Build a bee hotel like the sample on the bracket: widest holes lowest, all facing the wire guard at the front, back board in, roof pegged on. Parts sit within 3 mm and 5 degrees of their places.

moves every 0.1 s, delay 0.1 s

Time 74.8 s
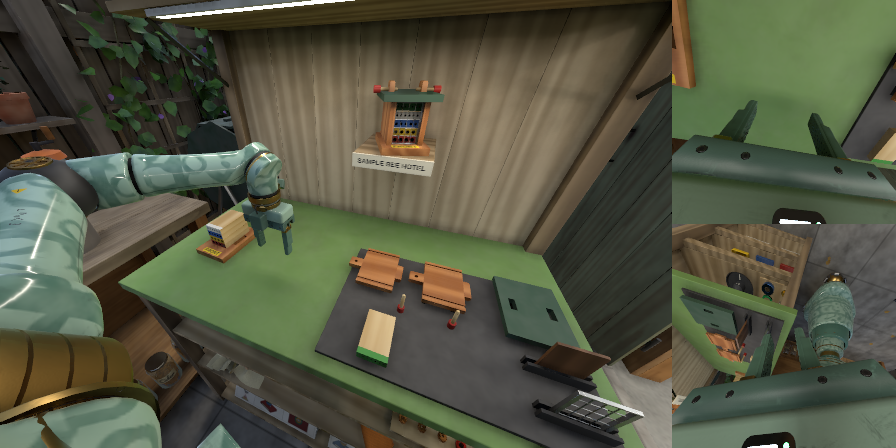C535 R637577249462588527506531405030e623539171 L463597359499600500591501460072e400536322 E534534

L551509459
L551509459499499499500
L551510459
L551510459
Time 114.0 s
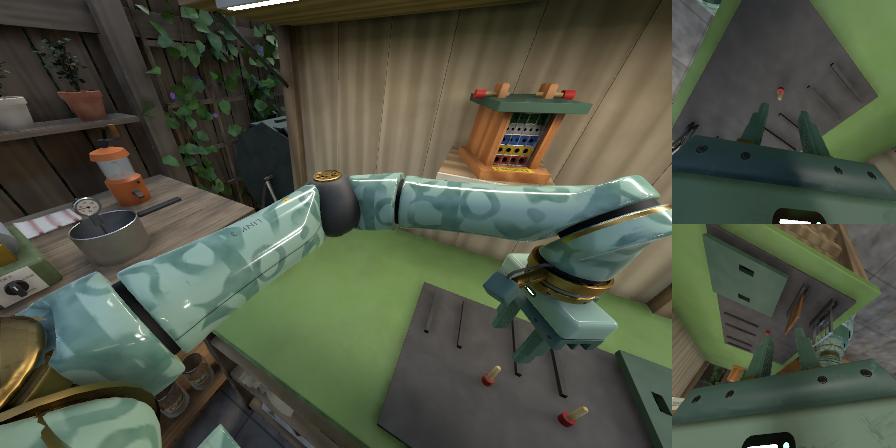C535 R637577248462588527506531405030e623539173 L565587295500600498502502600041e495540321 E534534

B505479431
B505477426
B506476424
B506477425
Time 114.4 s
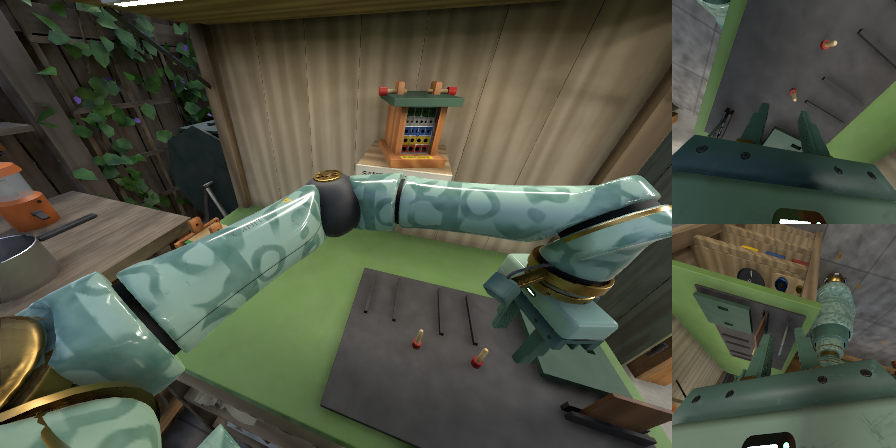C535 R637577248462588527505531405030e622539175 L565587295500600498502502600041e493540321 E534534

B505478429
B505480436
B504484446
B504487457
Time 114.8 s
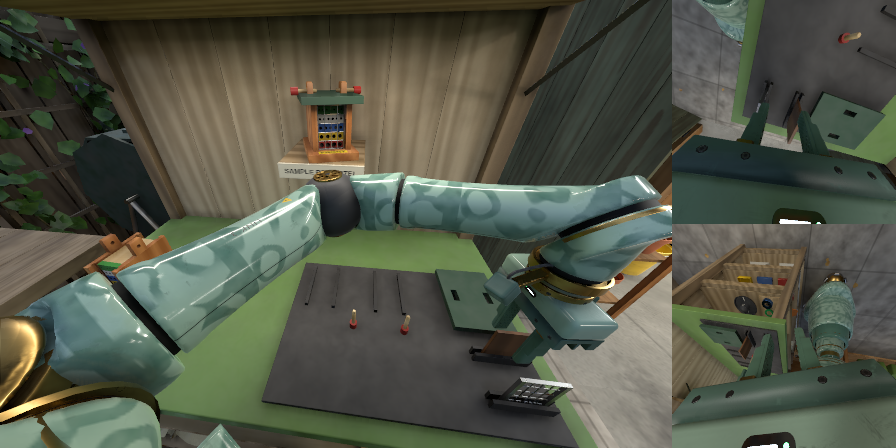C535 R637577249461588527505531405030e622539174 L565587295500600499502501600041e494540322 E534534

B503491470
B501495484
hold
hold
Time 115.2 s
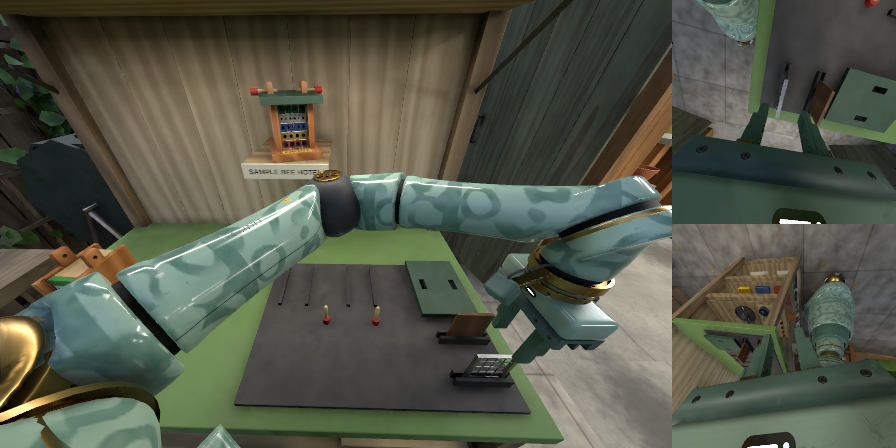C535 R637578249461588527505531405030e622539171 L565587295500600499502501600041e497540321 E534534

hold
hold
hold
hold
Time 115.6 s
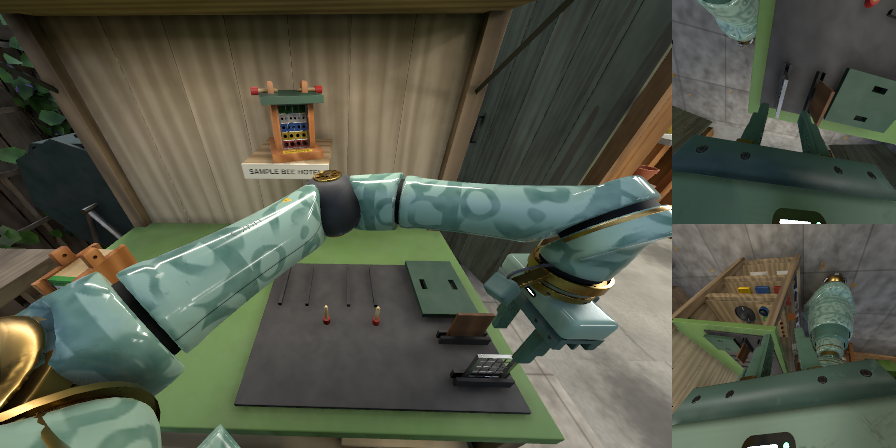C535 R637577248461588527505531405030e622539171 L565587295500600498502502600041e498540321 E534534

hold
L501503498
L503507496500500499500
L502510496
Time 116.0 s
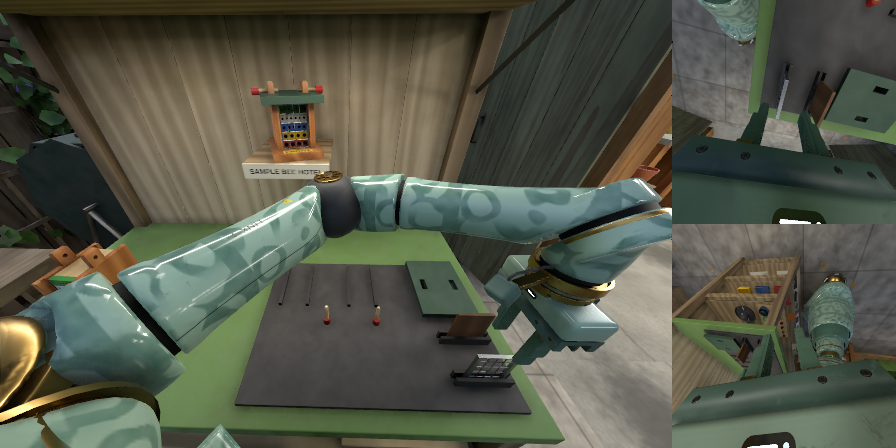C535 R637577248461588527505531405030e623539171 L565588294500600498502502600041e498541321 E534534

L500510498
hold
L500501500
hold
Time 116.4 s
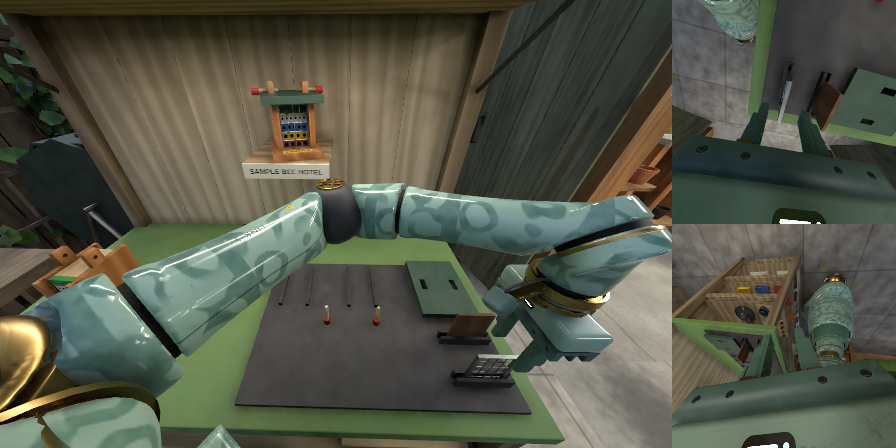C535 R637577248461588527505531405030e623539171 L566591294501600498502502600041e498543321 E534534

hold
hold
hold
L500500499
hold
L500499499
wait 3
L498503500501501500484
L496506499502501501500
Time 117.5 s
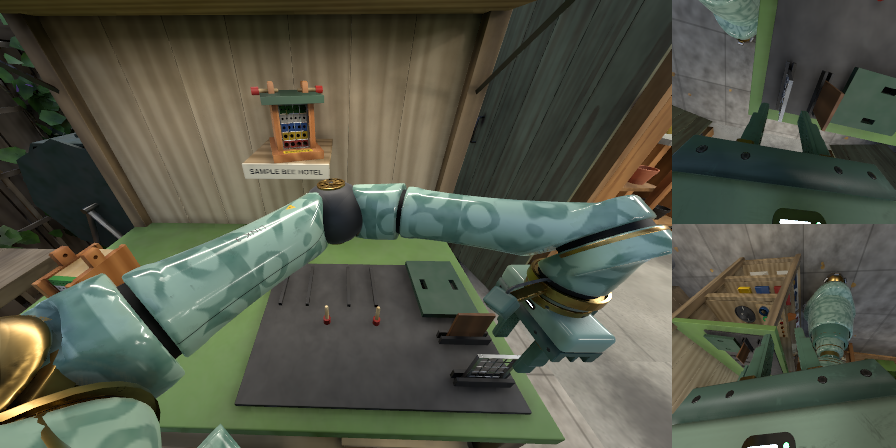C535 R637577248461588527505531405030e623539171 L566591294501600499502501600041e498543320 E534534

L495509499501501501500
L496511500
L498510500
L499508500
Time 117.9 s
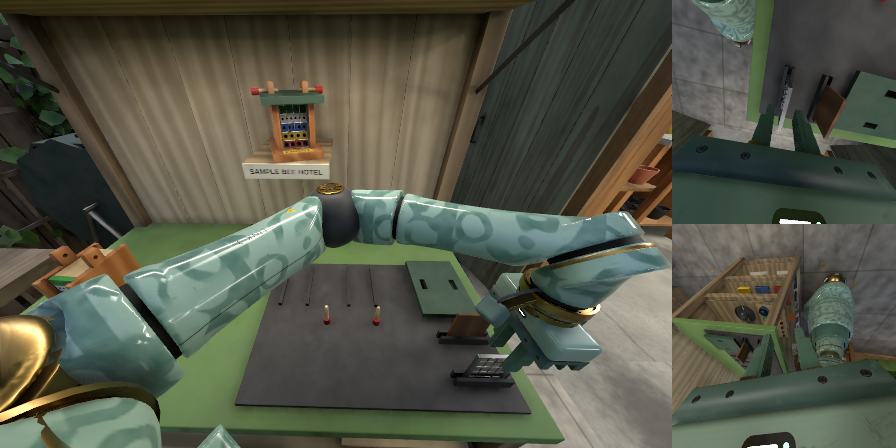C535 R637577248461588527505531405030e623539171 L564595293500600500504500600025e498545321 E534534

hold
hold
L500500500
hold
hold
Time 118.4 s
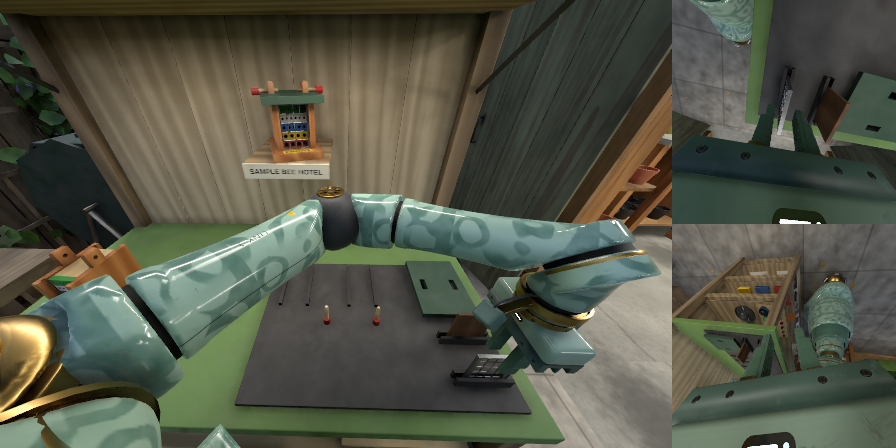C535 R637577248461588527505531405030e623539171 L564597294500600500504500600025e498547321 E534534

hold
L499499499501500500474
hold
hold
hold
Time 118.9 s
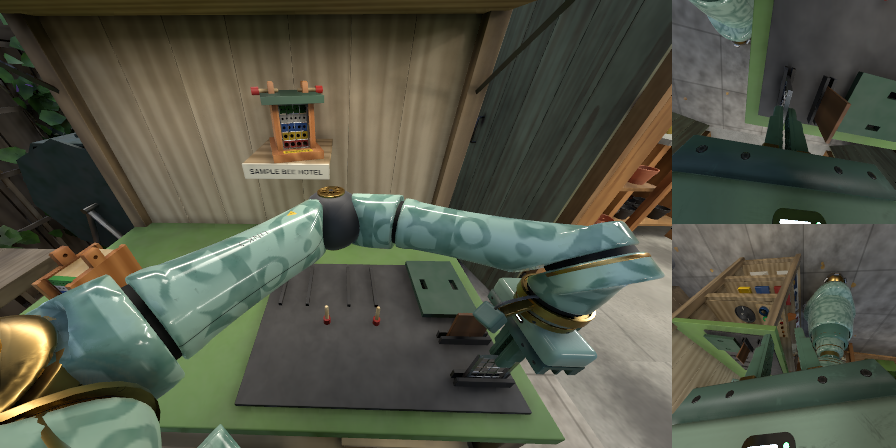C535 R637577248461588527505531405030e623539171 L564597293500600501504499600005e498546321 E534534

L500496500
L500490500
L498481500
L496472501
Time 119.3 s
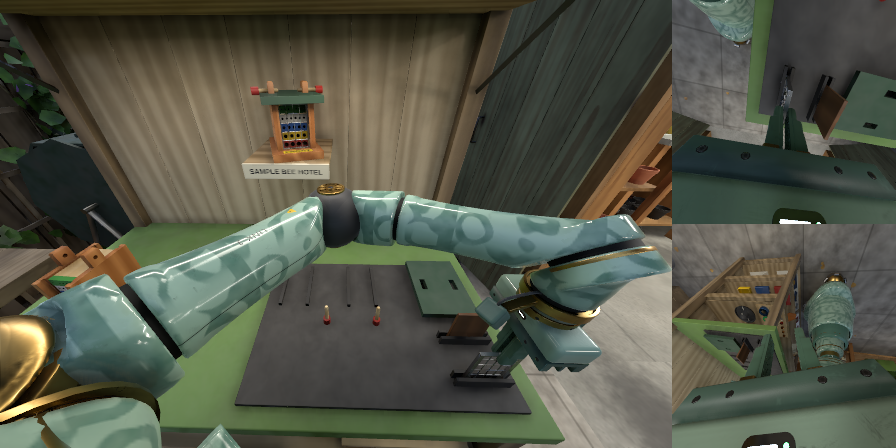C535 R637577248461588527505531405030e623539171 L564594293500600501504499600005e498545321 E534534

L488472504
L477480508
L464488513499501500500
L452492518
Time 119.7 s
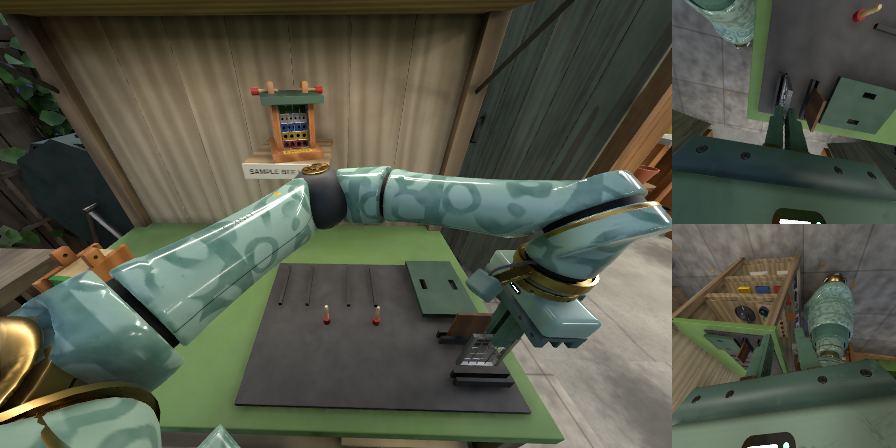C535 R637577249461588527505531405030e622539171 L557584296500600501504499600005e494539324 E534534

L445494521499500500500
L442494521
L441493521500500500500
L441493522500501500500
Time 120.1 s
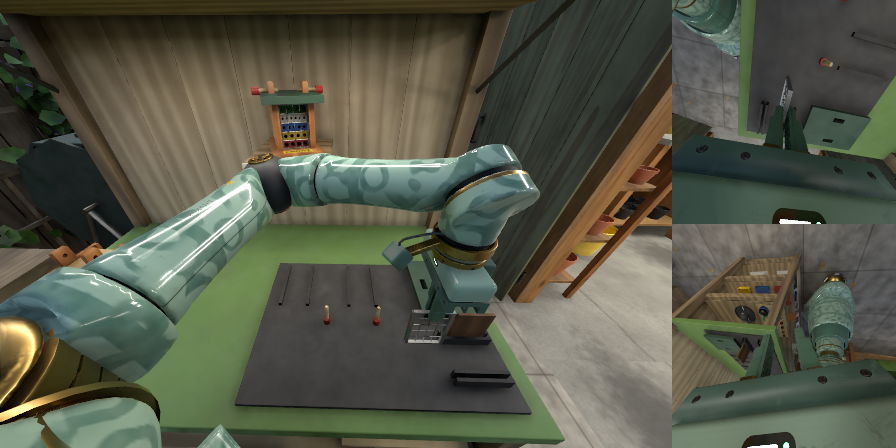C535 R637577248461588527505531405030e623539171 L535582305502600500504500600005e473539335 E534534

L441493522
L441493522499500500500
L441493521
L441493521
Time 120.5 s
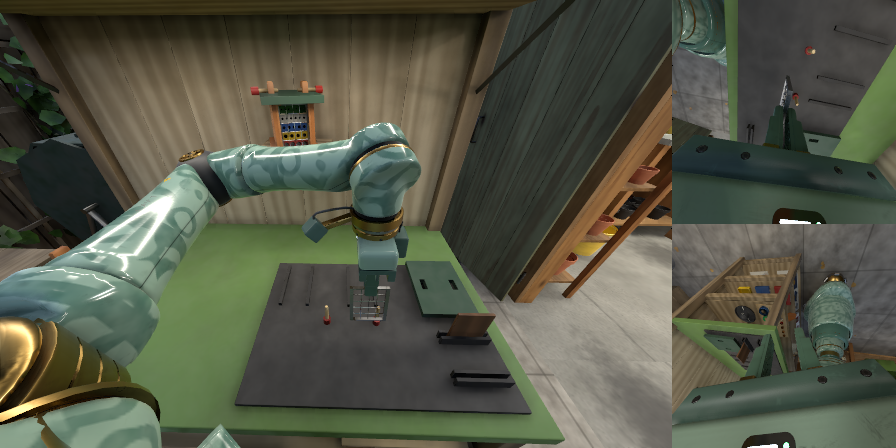C535 R637577248461588527505531405030e623539171 L510579314504600500505500600005e446538339 E534534

L441493521500501500500
L441493521
L440493520
L440493519500500500500
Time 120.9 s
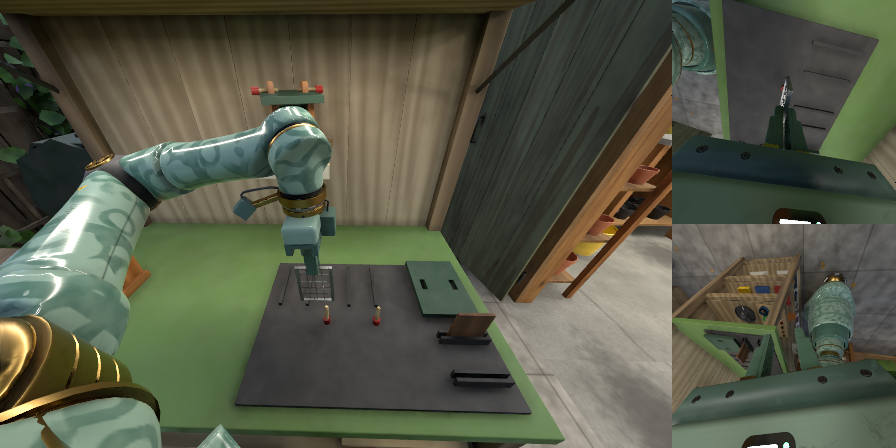C535 R637577248461588527505531405030e623539171 L486576323504600500506500600005e417538333 E534534

L439494516
L438494513
L438493509500501500500
L438493506
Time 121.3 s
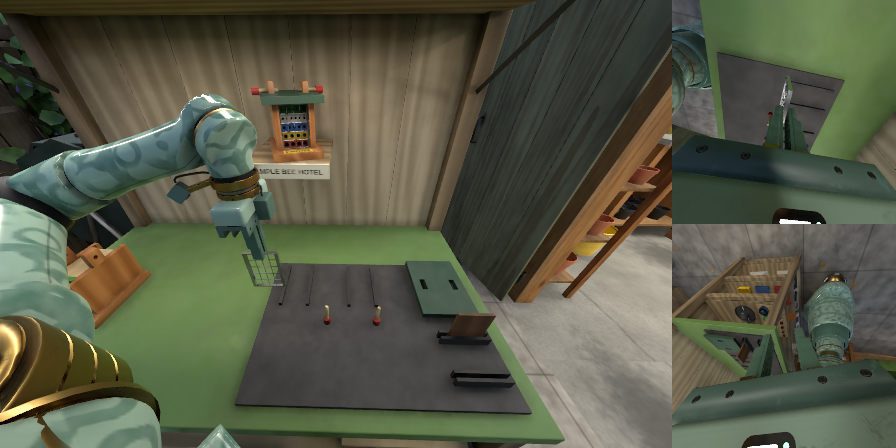C535 R637577248461588527505531405030e623539171 L460573330505600499506500600005e393540317 E534534

L437493503
L436494501500500500500
L437494500
L437494499
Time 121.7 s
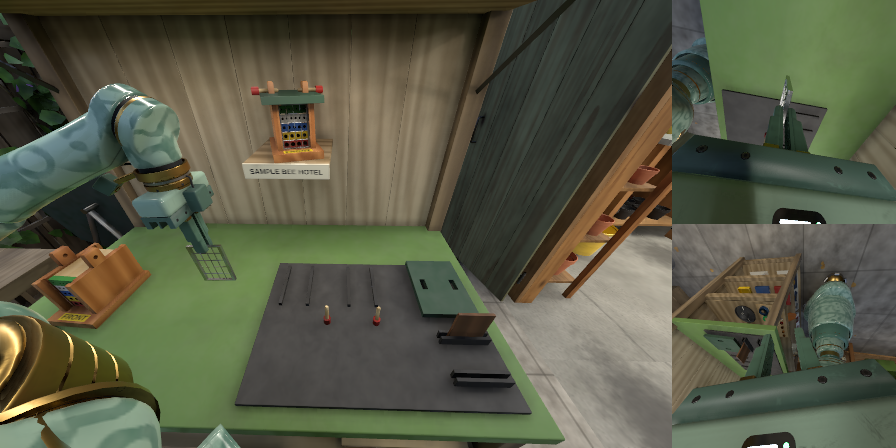C535 R637577248461588527505531405030e623539171 L434570331507600499507500600005e377544296 E534534

L437494499
L436494499500500500500
L436494498
L436493498
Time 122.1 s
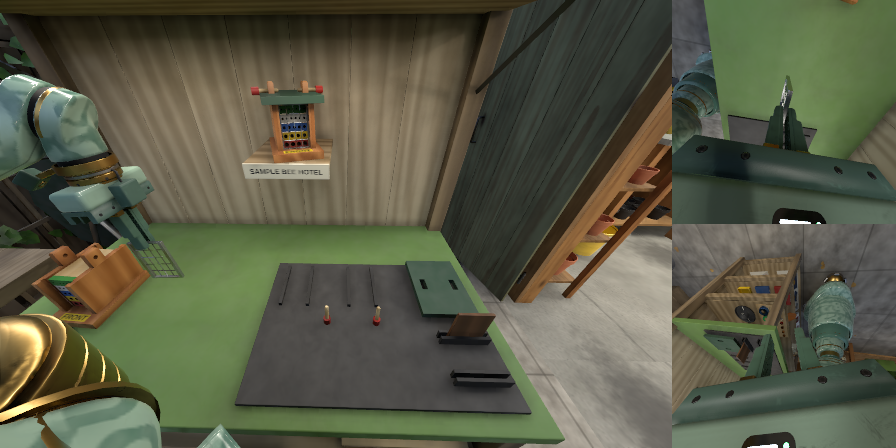C535 R637577248461588527505531405030e623539171 L408568331508600499507501600005e371541276 E534534

L437493499500501501500
L437494498
L436494498500500500500e502484487
L436493498e502486494
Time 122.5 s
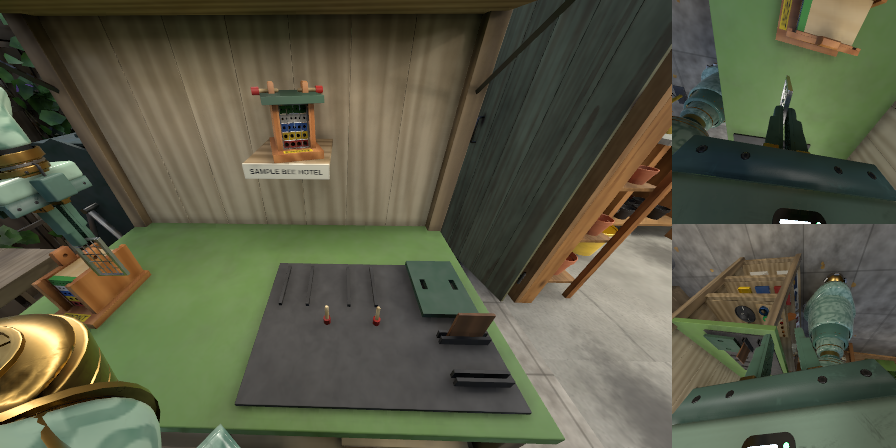C535 R637577248461588527505531405030e623539171 L382565330509600498508501600005e370534264 E534534

L439494498
L445495498
L457499498
L471507499500501501500
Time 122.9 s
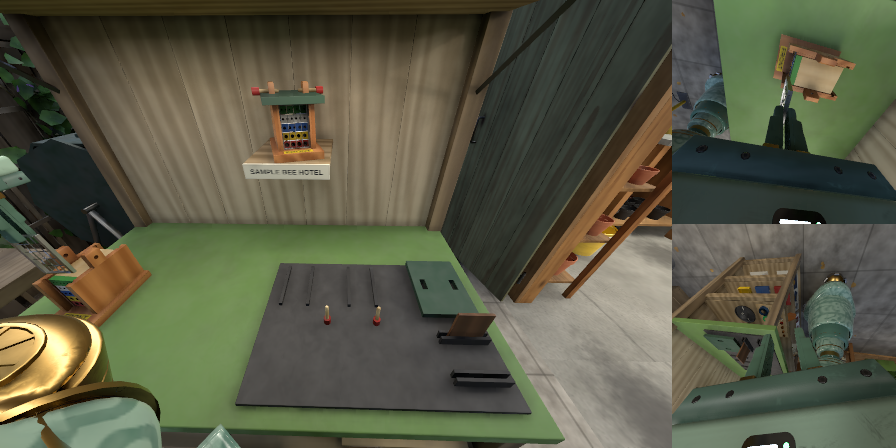C535 R637577249461588527505531405030e623539171 L358563330510600498508501600005e371528263 E534534

L483513500
L492515500
L498512500
hold
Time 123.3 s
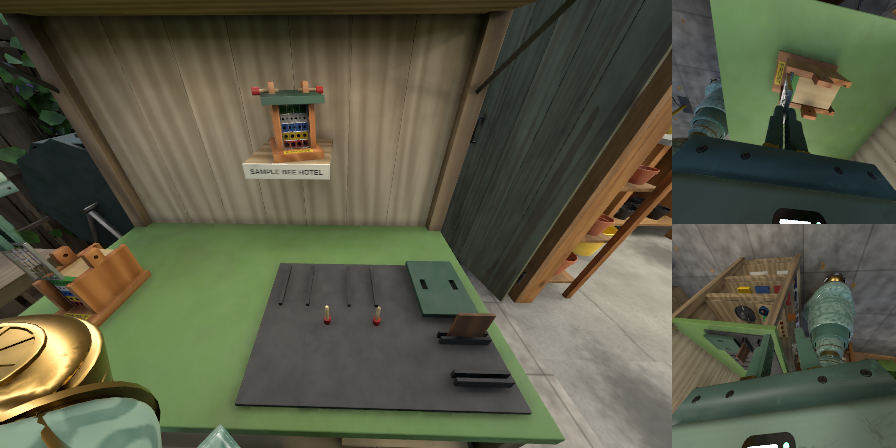C535 R637577249461588527505531405030e623539171 L352568330509600498509501600005e371528265 E534534

L500501500
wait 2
L499500502
L498501504501499500500
L499502504
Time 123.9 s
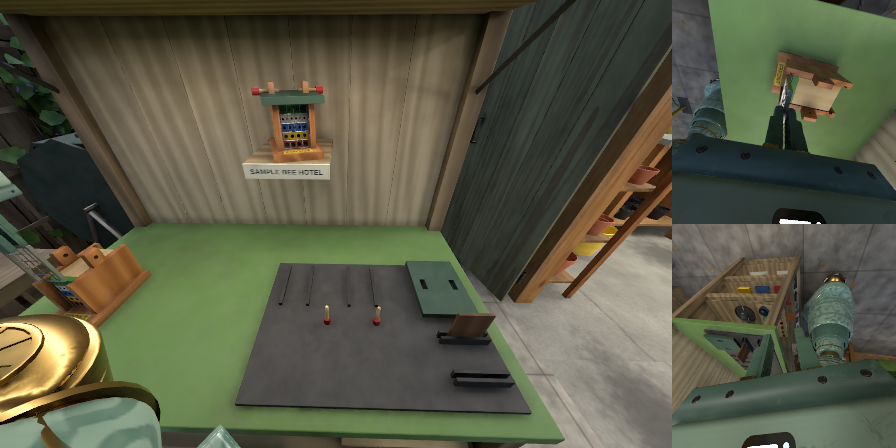C535 R637577249462588527505531405030e623539171 L352569330509600498509501600005e371529265 E534534

L499502502501500501500
L499501500
hold
hold
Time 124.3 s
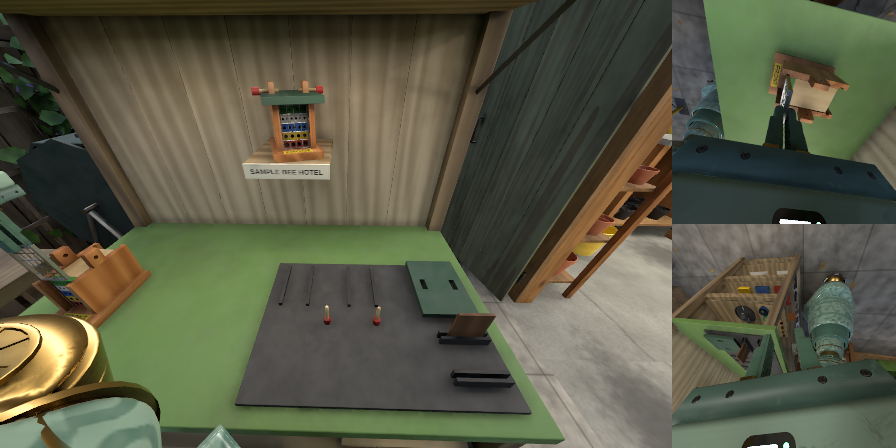C535 R637577249462588527505531405030e623539171 L351570332508600499508500600005e371530265 E534534

hold
L500501500
L500502500
L500503500499500500500
L500503500
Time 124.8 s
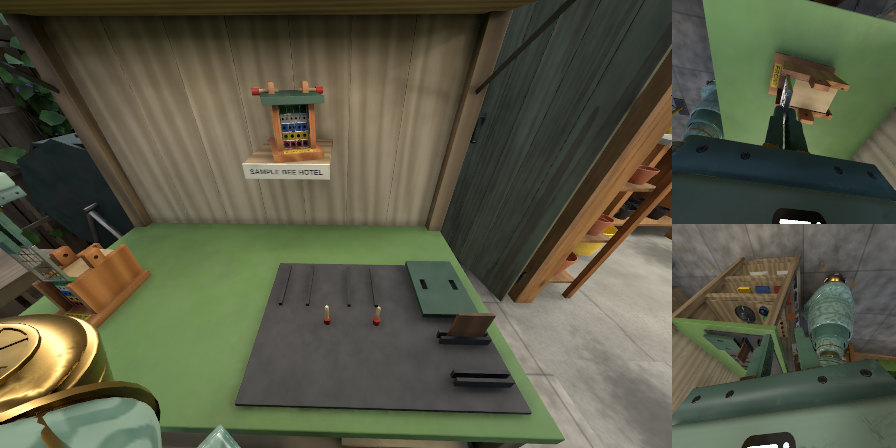C535 R637577249462588527505531405030e623539171 L351570332508600499508500600005e371530265 E534534

hold
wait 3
L499499500
L499500500501500501500
L501502500501500502500
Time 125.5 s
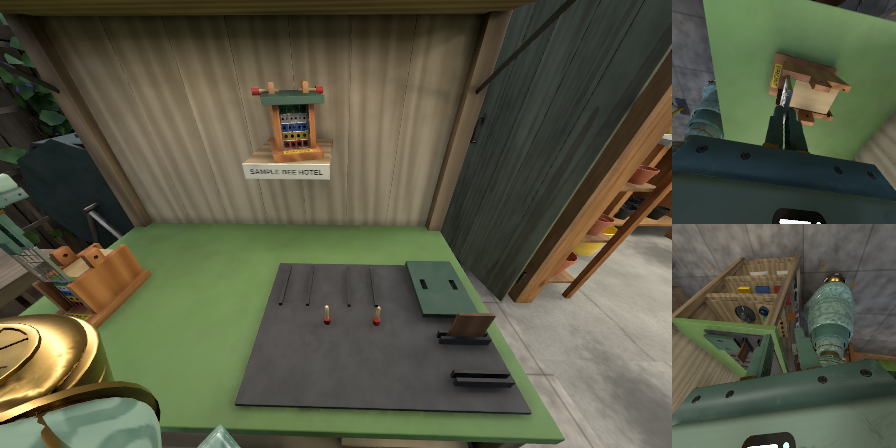C535 R637577249462588527505531405030e623539171 L351571332508600498508501600005e371530266 E534534

L502503499500500502500e499506497
L501502499500500502500
hold
hold
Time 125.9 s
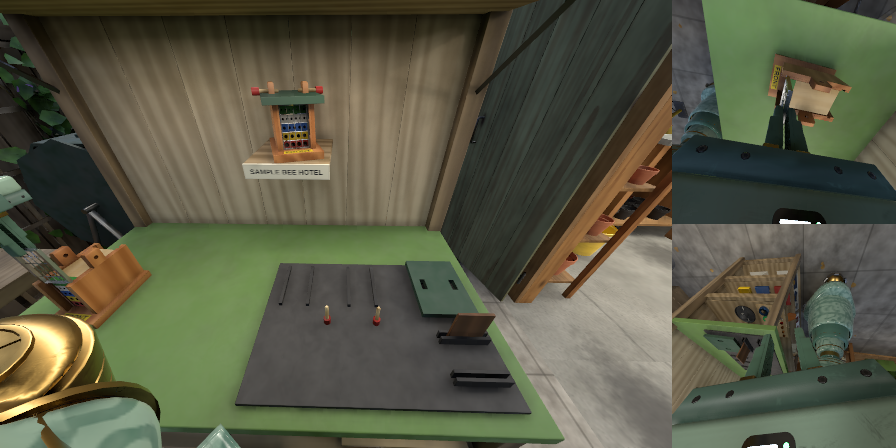C535 R637577249462588527505531405030e623539171 L352572332505600499508500600005e370532265 E534534

hold
L501501500500500501500
L502503500500500503500
L503504499500500504500
L503505499500501503500
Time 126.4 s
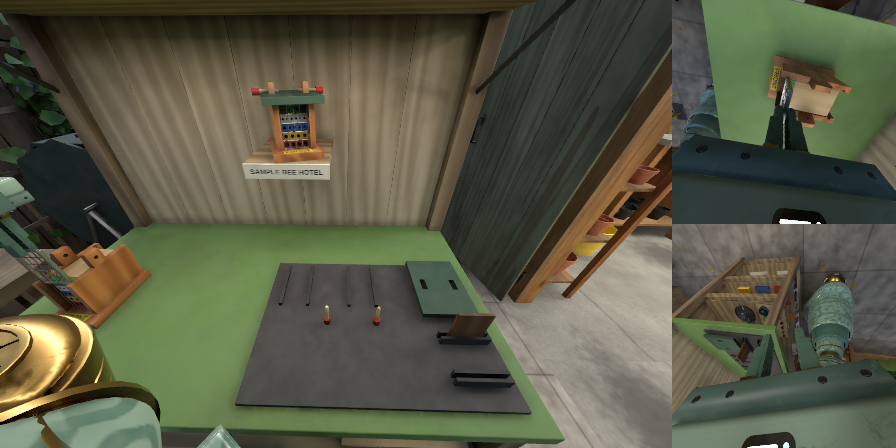C535 R637577249462588527505531405030e623539171 L352573332503600499508500600005e370533264 E534534

L502509500500501502500
L501513500500500501500
L500516500
L500517499
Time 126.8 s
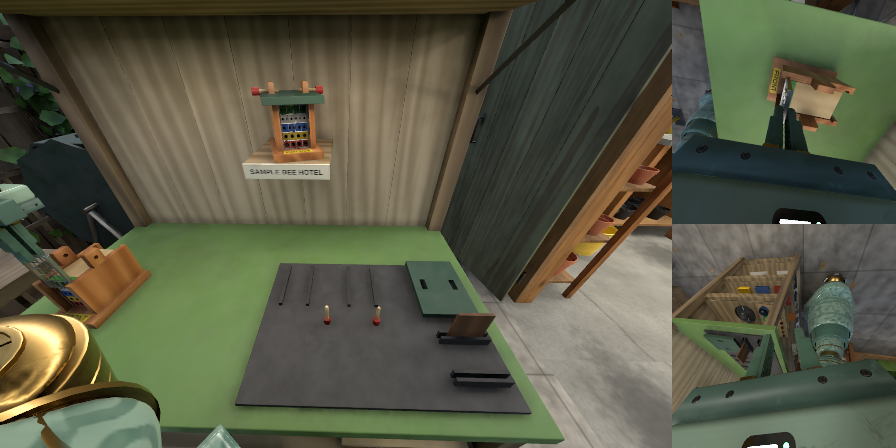C535 R637577249462588527505531405030e623539171 L353577331499600499509501600005e370535263 E534534

L500518499
L500519499
L500520500e499514500
L500520500
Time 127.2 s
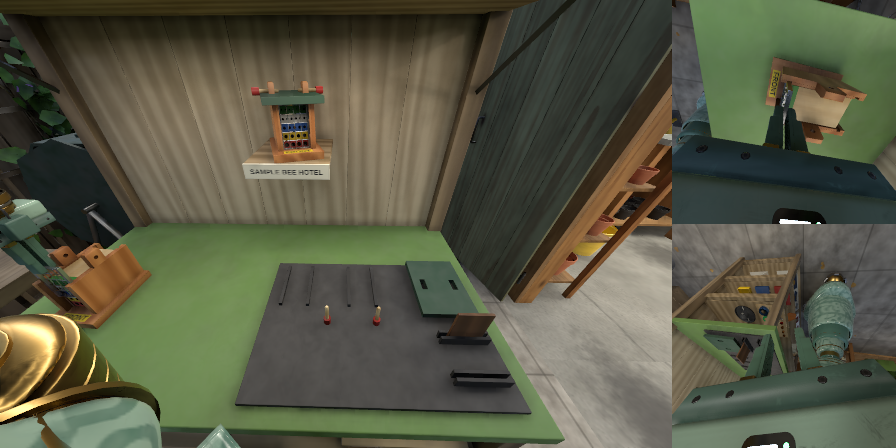C535 R637577249461588527505531405030e623539171 L353584331499600499509501600005e370539262 E534534

L500517500
L500512499
L500506499
hold
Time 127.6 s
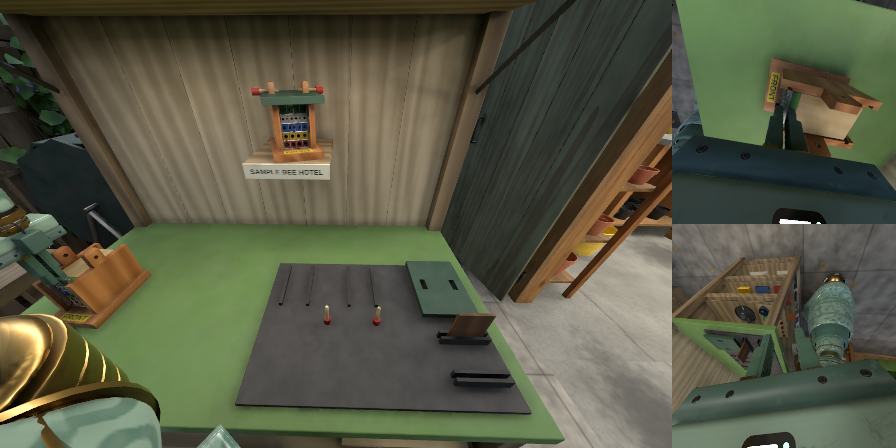C535 R637577249462588527505531405030e623539171 L353592331499600500509501600005e369544261 E534534

L500500500
hold
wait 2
L500499500500500500521
hold
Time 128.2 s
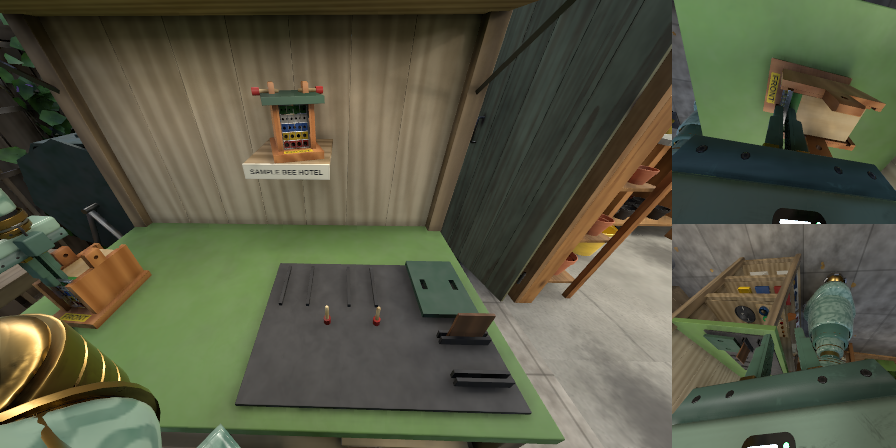C535 R637577249462588527505531405030e623539171 L353593331499600500509501600005e369544261 E534534

hold
hold
L500497499
L500490499
